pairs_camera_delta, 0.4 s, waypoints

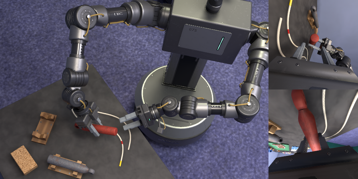R -155 173 1578, 42 70 58, 33 -71 62, 35. L -42 145 1557, -94 35 3, -24 -56 -79, 54. Camera 1524, 8 -50 -86

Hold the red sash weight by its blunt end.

R: position x=+1 y=-4 z=-4 rotation rx=-0.1 ry=+0.1 rz=+0.0 grip=-35 | L: position x=+1 y=-1 z=+0 rotation rx=-0.4 ry=+0.0 rz=+0.1
